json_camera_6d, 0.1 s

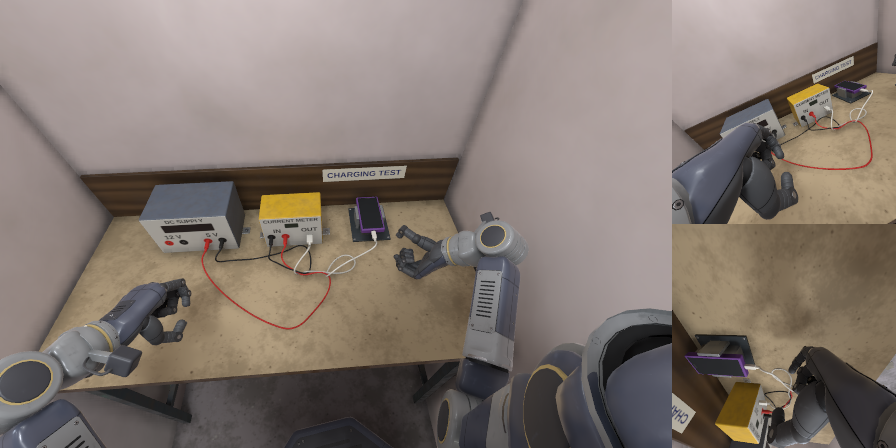R 139 48 697, -82 -33 47, 4 78 62, 34, tips 16 15 108, 15 85 108, 6 44 74, -10 40 66, -22 39 59. L -272 165 534, 30 43 85, 3 89 -46, 11, tips 18 -29 106, 18 -65 108, 6 -44 74, -10 -40 66, -21 -39 60. Base. Camera 672, 0 -65 -76
{"right": {"position": [0.139, 0.048, 0.697], "rotation": [0.573, -0.531, 0.625, 0.043, 0.781, 0.624], "gripper": 0.034, "thumb": [0.016, 0.015, 0.108], "index": [0.015, 0.085, 0.108], "middle": [0.006, 0.044, 0.074], "ring": [-0.010, 0.040, 0.066], "little": [-0.022, 0.039, 0.059]}, "left": {"position": [-0.272, 0.165, 0.534], "rotation": [0.953, -0.166, -0.255, 0.032, 0.887, -0.461], "gripper": 0.011, "thumb": [0.018, -0.029, 0.106], "index": [0.018, -0.065, 0.108], "middle": [0.006, -0.044, 0.074], "ring": [-0.010, -0.040, 0.066], "little": [-0.021, -0.039, 0.060]}, "base": [0.000, 0.000, 0.000]}

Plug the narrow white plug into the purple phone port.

{"right": {"position": [0.139, 0.048, 0.674], "rotation": [0.566, -0.533, 0.630, 0.043, 0.781, 0.623], "gripper": 0.032, "thumb": [0.016, 0.015, 0.107], "index": [0.015, 0.081, 0.109], "middle": [0.007, 0.044, 0.074], "ring": [-0.010, 0.041, 0.065], "little": [-0.021, 0.039, 0.059]}, "left": {"position": [-0.272, 0.165, 0.534], "rotation": [0.952, -0.167, -0.255, 0.032, 0.887, -0.461], "gripper": 0.011, "thumb": [0.018, -0.028, 0.107], "index": [0.018, -0.065, 0.108], "middle": [0.006, -0.044, 0.074], "ring": [-0.010, -0.040, 0.066], "little": [-0.021, -0.039, 0.060]}, "base": [0.000, 0.000, 0.000]}
